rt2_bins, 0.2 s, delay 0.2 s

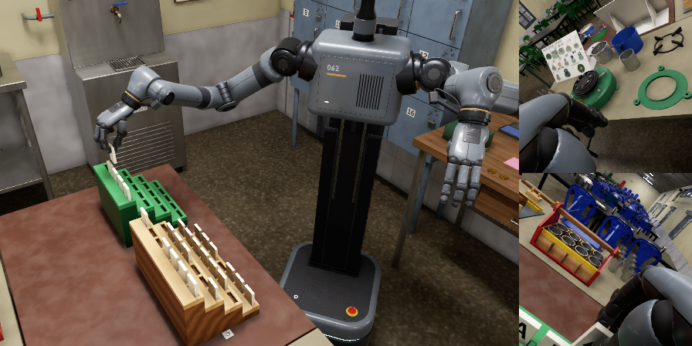R 470 -644 261, 17 -9 -98, 78 -59 19, 2, tips 16 39 123, 24 57 124, 6 57 124, -14 42 57. L 519 277 380, 0 0 -100, -100 0 0, 96, tips 17 13 122, 29 -106 123, 6 -107 125, -18 -107 121. Camera 1431 130 954, -79 -26 -56, -32 95 1

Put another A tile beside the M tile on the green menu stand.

0 120 116 113 129 129 128 255 128 128 128 128 128 128 128 128 128 128 128 128 128 128 128 128 128 128 0 128 128 128 128 128 128 128 128 128 128 128 128
